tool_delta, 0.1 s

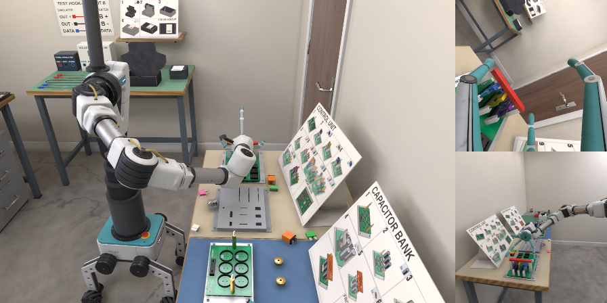R 51 653 1274, 4 11 99, 85 -53 2, 175, tips 0 -97 200, 83 48 199, -83 49 199. Base. Camera 799, -1 51 86, 100 2 0

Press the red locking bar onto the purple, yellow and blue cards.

R501501498515480483494t500508500i494496500m506496500 B500500500
